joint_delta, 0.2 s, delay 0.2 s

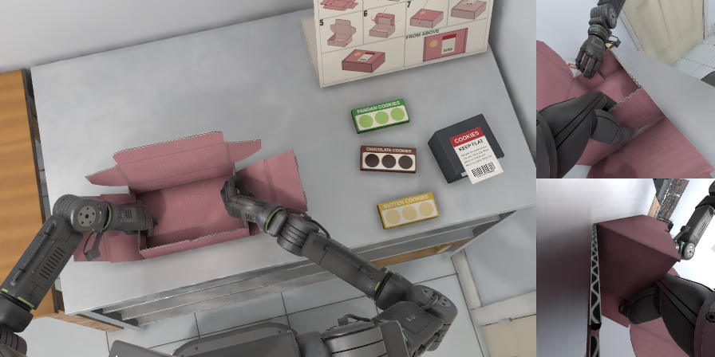R joints 4 40 -43 105 10 -9 -53, 483 -111 56, 92 0 -40, 0 100 1, 0, tips 12 38 102, 16 48 106, 3 47 106, -10 34 100, -24 41 91. L joints 34 37 -56 88 81 -63 -57, 435 111 18, -7 0 -100, -3 100 0, 0, tips 13 -35 104, 19 -44 105, 4 -47 106, -10 -40 102, -23 -41 91. Torso joints 798. Base. Camera 83 -88 1402, 28 -7 -96, -23 -97 0

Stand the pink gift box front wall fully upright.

R475464521476459531478501t505521489i500481491m502489495r499504503l500500500 L500498500496499502497500t507472484i497516492m500517489r500500500l500500500 T499 B500500500
